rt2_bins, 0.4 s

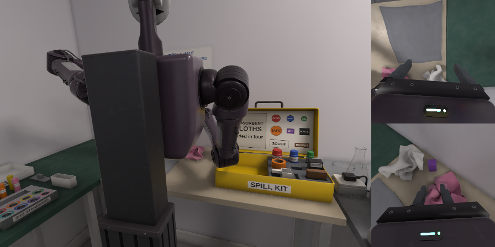R 594 79 116, 51 43 -75, 65 -76 0, 36. L 418 312 212, 0 0 -100, 26 97 0, 110. Base. Camera -508 -256 450, 94 27 -22, 27 -96 -5

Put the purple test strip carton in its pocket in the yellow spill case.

0 164 158 114 128 128 128 134 128 128 128 128 128 128 0 128 128 128
